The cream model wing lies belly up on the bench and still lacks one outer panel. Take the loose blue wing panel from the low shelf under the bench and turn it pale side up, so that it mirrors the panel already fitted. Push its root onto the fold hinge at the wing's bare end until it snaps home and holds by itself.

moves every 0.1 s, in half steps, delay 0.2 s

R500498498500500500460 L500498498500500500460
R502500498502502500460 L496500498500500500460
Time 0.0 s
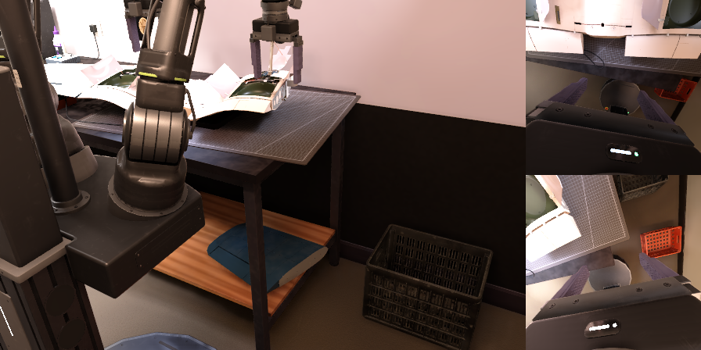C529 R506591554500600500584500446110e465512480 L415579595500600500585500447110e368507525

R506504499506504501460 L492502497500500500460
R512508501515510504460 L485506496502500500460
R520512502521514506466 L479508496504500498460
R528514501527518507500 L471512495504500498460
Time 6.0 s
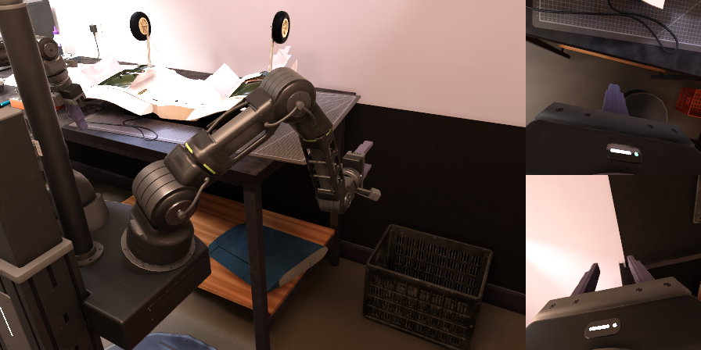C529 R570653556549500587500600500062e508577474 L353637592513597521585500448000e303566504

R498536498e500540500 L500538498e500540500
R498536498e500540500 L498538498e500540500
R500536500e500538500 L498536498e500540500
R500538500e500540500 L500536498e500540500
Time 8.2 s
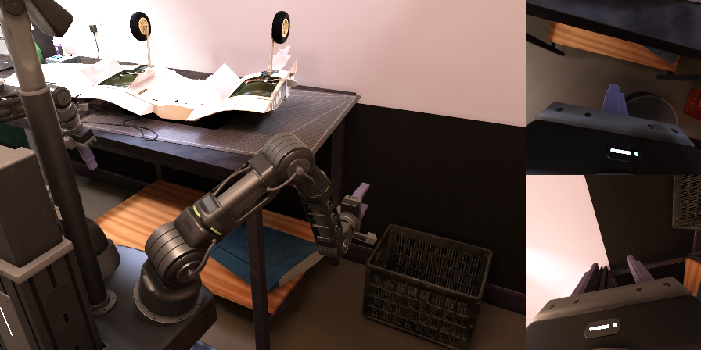C529 R570686556549500587500600500062e508610473 L353669592513597521585500448000e303600504

R500526500e500528500 L500526500e500530500
R500532498e500534500 L500532500e500534500
R500538498e500540502 L500540498e500538500
R500546498e502546504 L500546498e500540500
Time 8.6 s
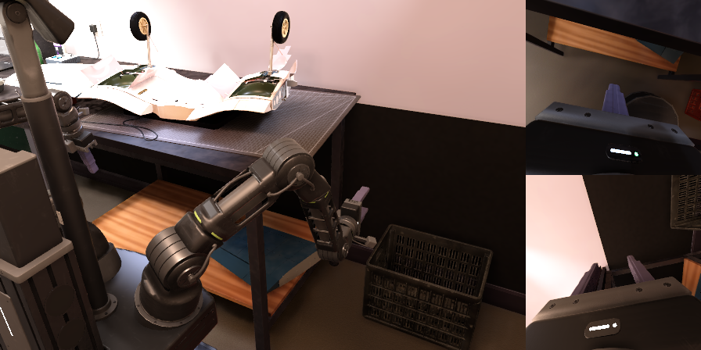C529 R570691556549500587500600500062e508616473 L353674592513597521585500448000e303606504

R500548500e504548504 L498548500e500540500
R500542498e502544500 L500542500e500538500
R498538498e500540500 L500540498e500538500
R498536498e500538500 L500536498e500540498
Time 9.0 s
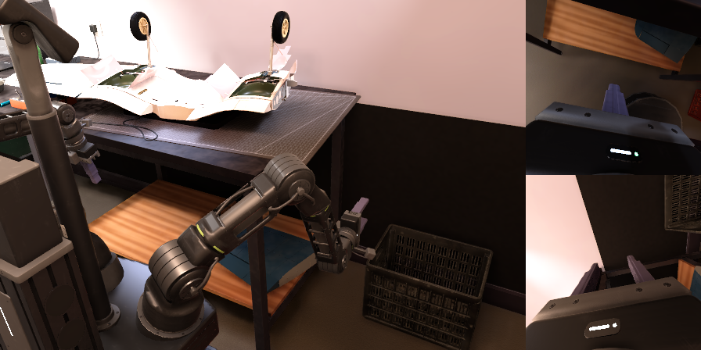C529 R570702556549500587500600500062e508626474 L353685592513597521585500448000e303615504

R500536500e500540500 L498536498e500540498
R500538500e500540500 L498540498e500540500
R500538500e500540500 L500538500e500540500
R500538498e500540500 L500538500e500540500
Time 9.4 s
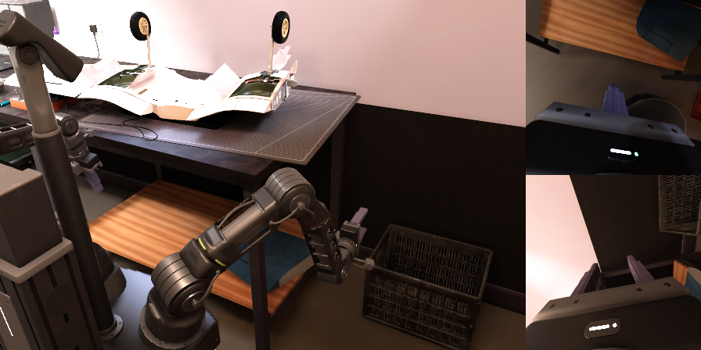C529 R570710556549500587500600500062e508635474 L353694592513597521585500448000e303624504

R500536498e500540500 L500538498e500540500
R498540498e500542502 L500540498e500540500
R500538500e500540500 L500538498e500540500
R500536500e500538500 L500538498e500540500
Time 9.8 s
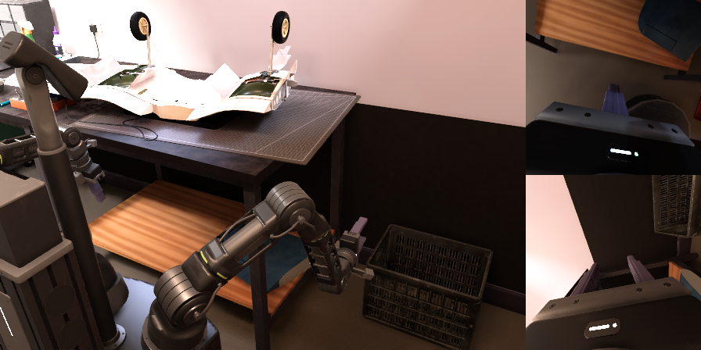C529 R570719556549500587500600500062e508644474 L353703592513597521585500448000e303633504

R500538498e500540500 L500538500e500540500
R500542498e502542500 L498542500e500540500
R500540498e500540500 L498540498e500540500
R500536500e500540500 L500538498e500540500
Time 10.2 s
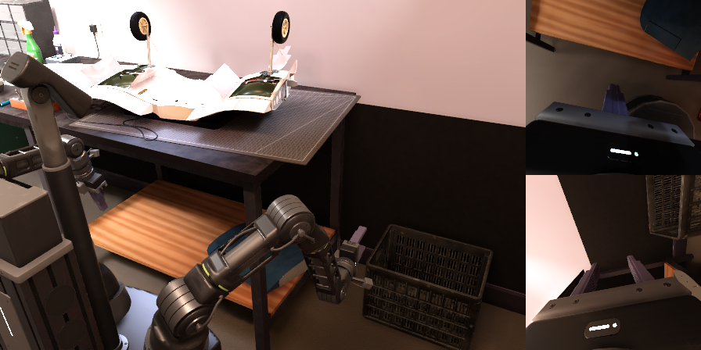C529 R570728556549500587500600500062e508653474 L353712592513597521585500448000e303642504

R500534500e498538498 L500536498e500540500
R500538498e500540500 L500538500e500540500
R498540498e500540500 L500538500e500540500
R498540500e500542500 L500538498e500540500
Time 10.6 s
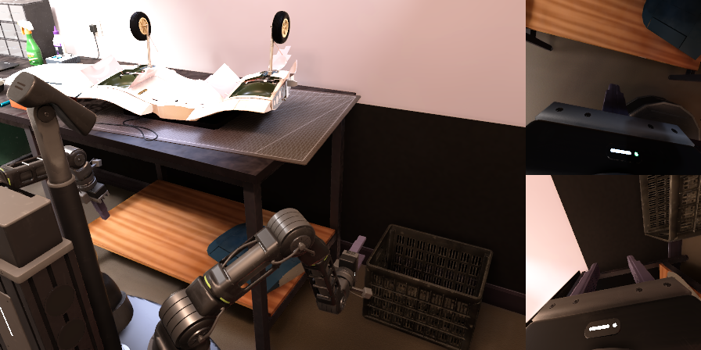C529 R570737556549500587500600500062e508662474 L353721592513597521585500448000e303651504

R500538500e500540500 L500538498e500540500
R500538500e500540500 L500540500e500540500
R500538498e500540500 L500540500e500540500
R500538498e500540500 L498538498e500540500
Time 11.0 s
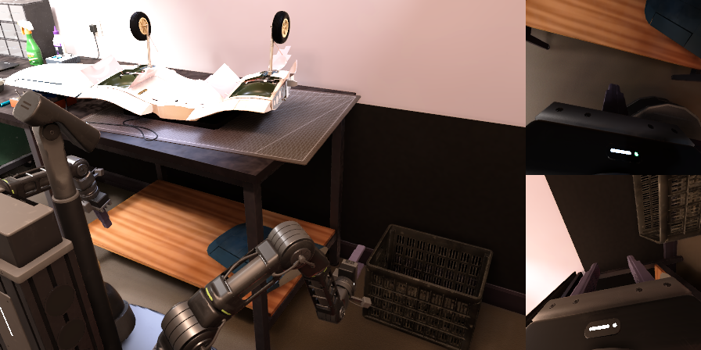C529 R570746556549500587500600500062e508671474 L353730592513597521585500448000e304660504

R500532500e498536498 L498534498e500540498
R500526500e496532496 L500526500e500542500
R500518500e496522496 L500518500e500530500
R500508498 L500508498e500514500
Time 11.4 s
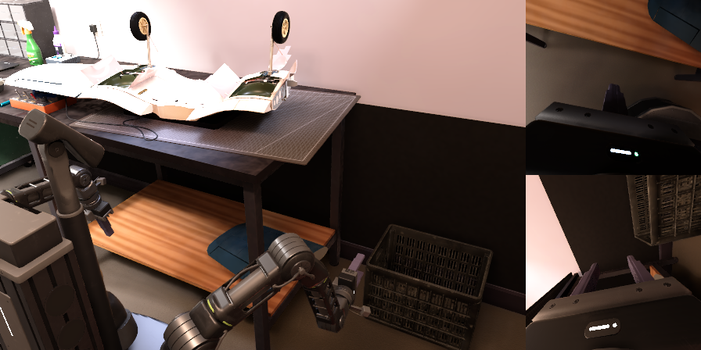C529 R570754556549500587500600500062e508679473 L353738592513597521585500448000e303669504

hold
hold
R498504500 L510508499
R494508503e507508495 L522514497
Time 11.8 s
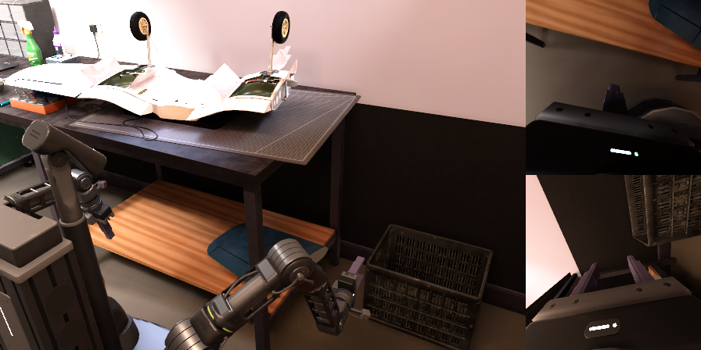C529 R570756556549500587500600500062e507680473 L353740591513597521585500448000e303671503

R491514507e511514495 L542522497502502500500
R487520508e512518499 L560532495
R483526510e514524498 L574542494500502498500
R480532514e518528496 L584546492500502498500
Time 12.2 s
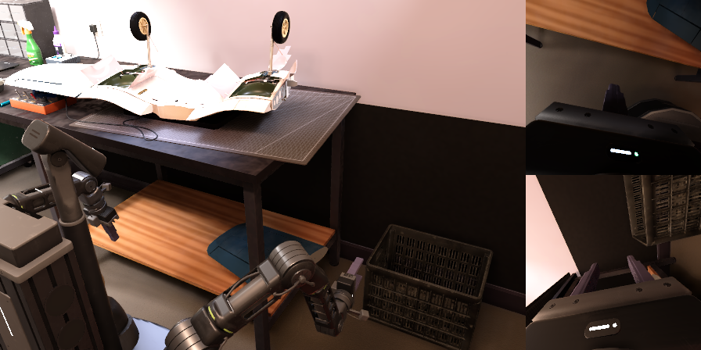C529 R569759557549500587500600500062e509683472 L360744591513597521585501447000e306668507

R476536517e520534496 L590548492502504498500
R474538517500498500500e520538498 L590550492
R474540517e520540498 L590548492502502498500
R474540517e520544496 L590548492504504498500
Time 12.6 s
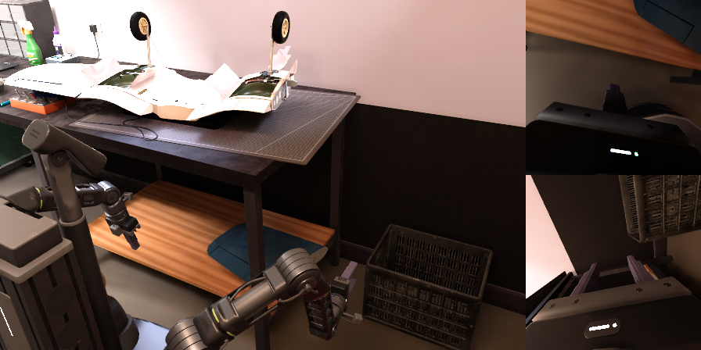C529 R564766560549500587500600500062e513690472 L379755590514597521584500445000e318659517

R474540517e518546498 L590548492
R474538517e517546494 L590548492502502496500
R474538519e516548496 L590548494502504496500
R474538519e514550496 L590548494
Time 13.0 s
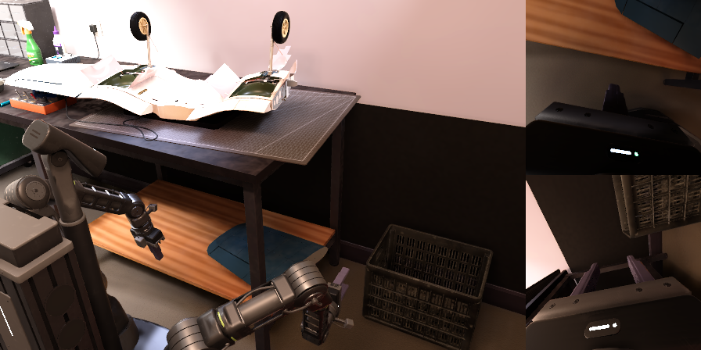C529 R558776564549500587500600500062e517700471 L399766588514596522583501444000e345649525

R472538517500498498500e513550492 L590548494502502498500
R474538517e511556495 L592548493502504498500
R474538519e509554493 L592548493
R474540517e506554497 L592550491502504496500
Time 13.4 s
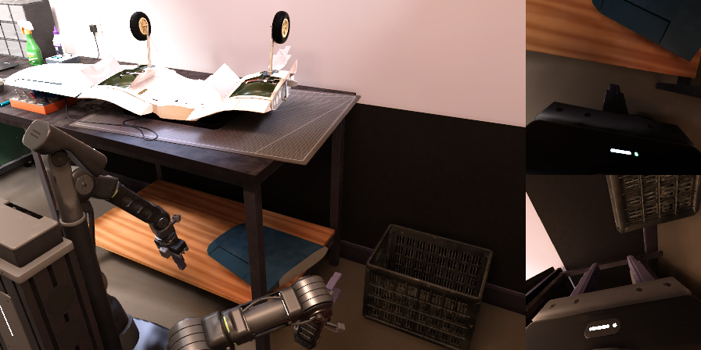C529 R553785568548500587500600500062e520711470 L419777586515596523582501442000e374649529

R474540517e506558495 L592548491
R472538519e501560494 L592548493502502498500
R474538517500498500500e499560494 L592548493502504498500
R474536517e497554494 L590548494
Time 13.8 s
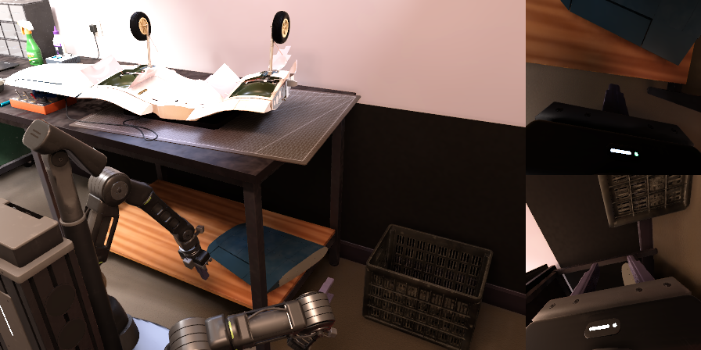C529 R547794573548500588500600500062e521724468 L439788585517596523580500440000e394657532

R476536517e494550501 L590548492502502496500
R478534515e492546503 L590546492502504496500
R481526512e492540501 L580540495502504498500
R485520510e494532497 L566536494
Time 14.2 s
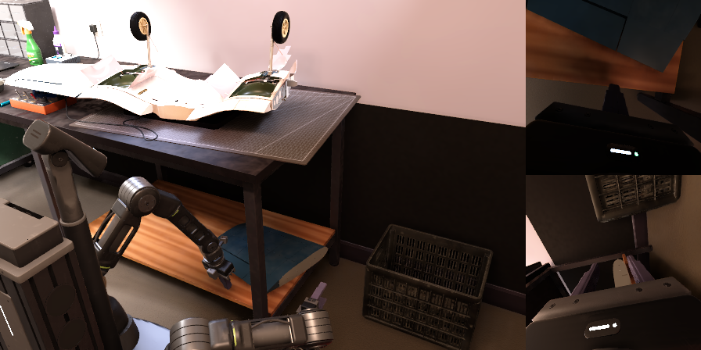C529 R541803577548500588500600500062e520735468 L459800583518595524579500439000e410668533

R489512507e494522503 L548524495
R494506503 L530514497502502498500
R496502500 L514504498
hold
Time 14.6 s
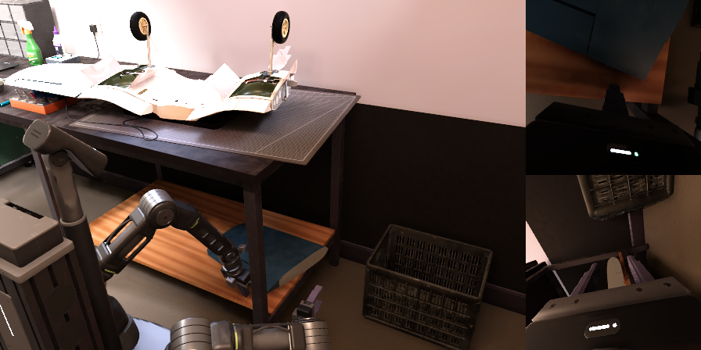C529 R539807579548500588500600500062e519740468 L472807582519595524578500438000e418676532

hold
hold
hold
hold
L498498504
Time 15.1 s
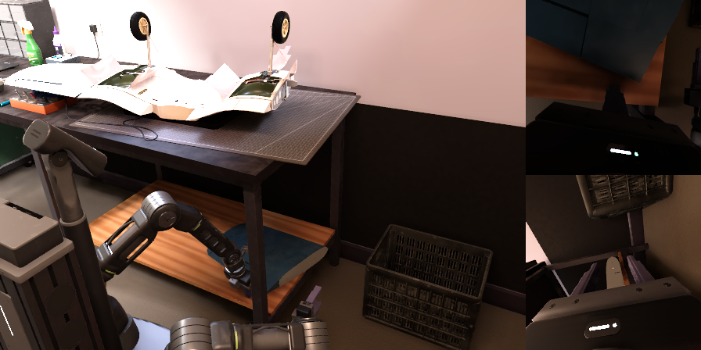C529 R538807579547500588500600500062e519740468 L473807582519595524578500437000e418676532

hold
hold
hold
L504504504
L511510509
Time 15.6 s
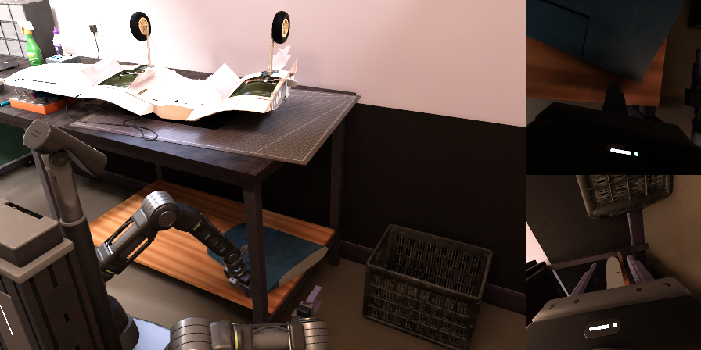C529 R538807579547500588500600500062e519740468 L473807582519595524578500437000e418676532

L518512514
L522510518498500498500
L526504517498498498500
L534502518
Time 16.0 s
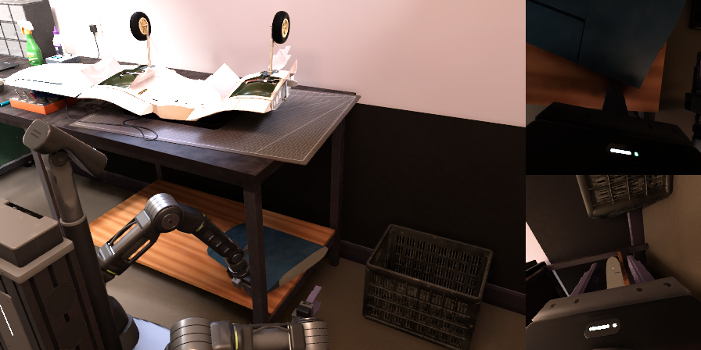C529 R538807579547500588500600500062e519740468 L476809585519595523578500437000e420680535

L540502514502496498500
L544502513502496498500
L546502513502496498500
L544502515502494498500
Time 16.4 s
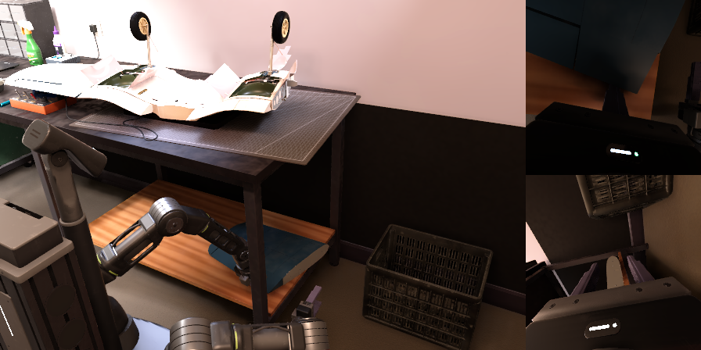C529 R538807579547500588500600500062e519740468 L484809588518595524579500439000e423686535

L544502515
L540502516500496498500
L542502517502494498500
L540502520502494498500
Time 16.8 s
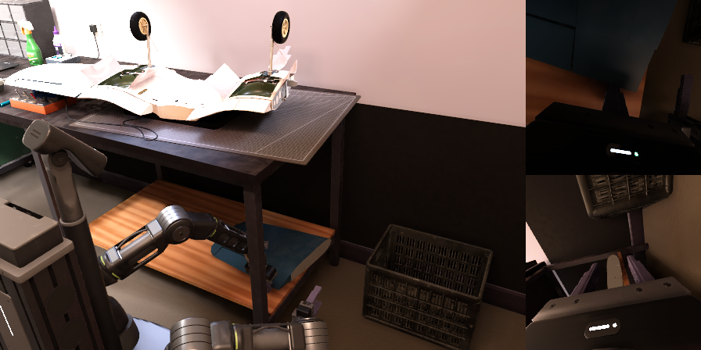C529 R538807579548500588500600500062e519740468 L494809591518595524582500442000e427693535

L543502521502496498500
L541502521502496498500
L534502516502496498500
L526498513502496498500
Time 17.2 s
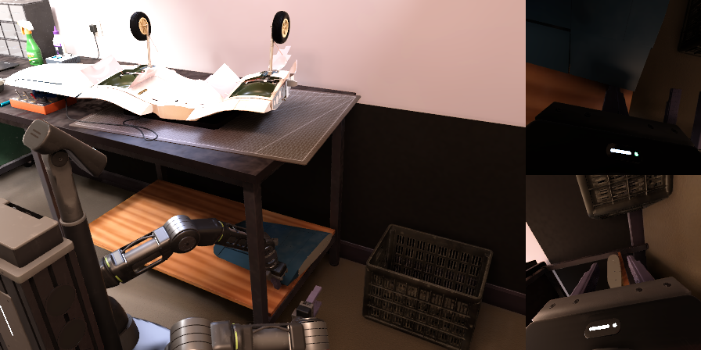C529 R538807579548500588500600500062e519740468 L503809595516595525584500445000e430703537

L513490505
L499478492
L494472487
L493478489
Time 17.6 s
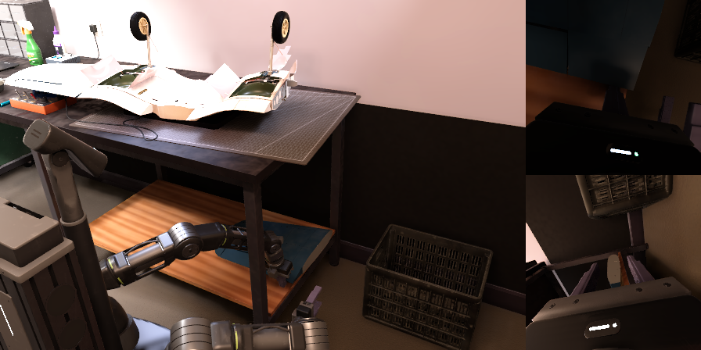C529 R538807579547500588500600500062e519740468 L506808595516595526585500447000e430706536

hold
L498494498
hold
hold
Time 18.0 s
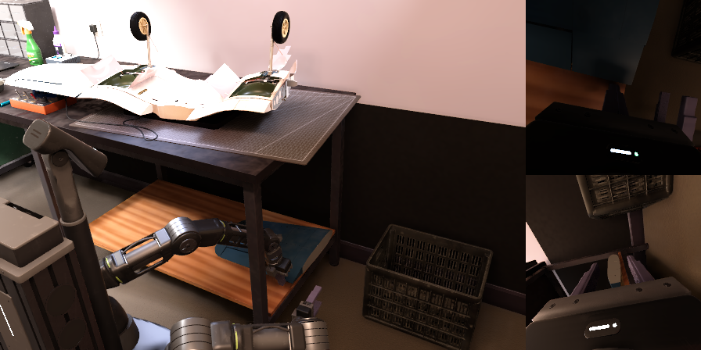C529 R538807579547500588500600500062e519740468 L505805594517595526585500447000e430702535

L493488507
L485476514502498498500
L471460527506498497500
L458446541508498497500
L448440554509498495500
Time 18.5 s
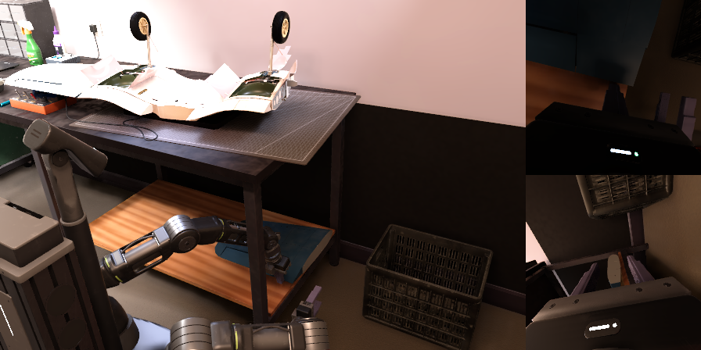C529 R538807579547500588500600500062e519740468 L502801596517595528585500447000e428696535

L439442565511496493500
L432454574513496492500
L431466578515496494500
L429478583515494494500
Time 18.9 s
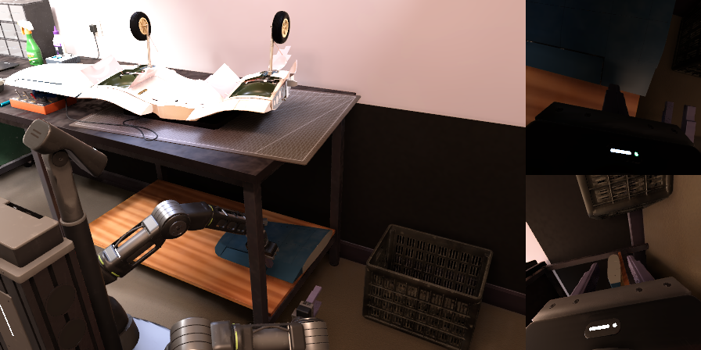C529 R538807579547500588500600500062e519740468 L490789609521591535586500449000e420683538

L429486583515496492500
L427492585515496492500
L431494582515496492500
L431494582513496492500
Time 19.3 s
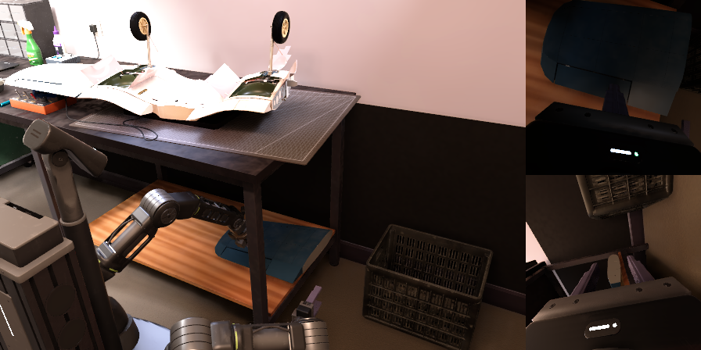C529 R538807579547500588500600500062e519740468 L475785628524585546588501452000e412679543

L431494582513496492500
L433492584513496492500
L435492584515496494500
L433494586515496492500
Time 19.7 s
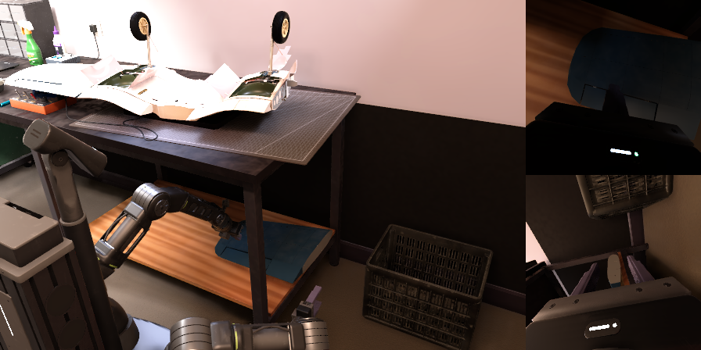C529 R538807579547500588500600500062e519740468 L459784647527578556589501455000e404679553

L434496588515496492500
L438502590515494492500
L446514587517494492500
L457532583517496492500
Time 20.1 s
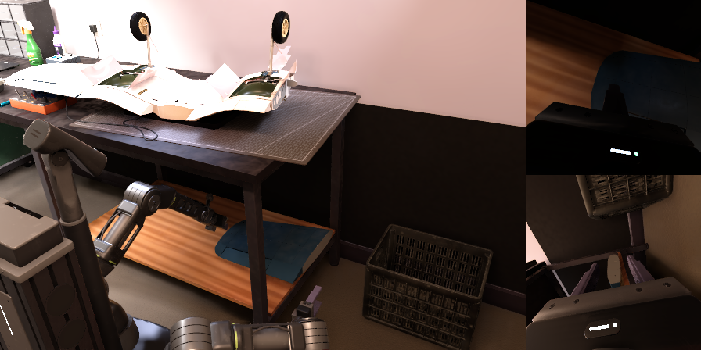C529 R538807579547500588500600500062e519740468 L445783667529570565591501458000e395685563

L470548574515496490500
L485558558515496492500
L499560542513498494500
L505548528509498495500
